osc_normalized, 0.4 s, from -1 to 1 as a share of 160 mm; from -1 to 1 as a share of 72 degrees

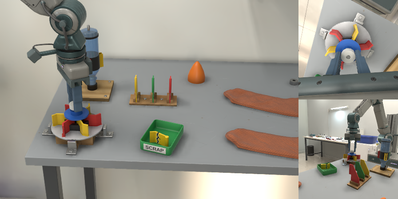R 497 -94 93, 0 0 -100, -50 87 0, 29. Camera 751 -1093 678, -6 87 -49, 100 7 0

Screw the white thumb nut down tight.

[0.000, 0.001, 0.000, -0.007, -0.003, -0.442, 0.99]
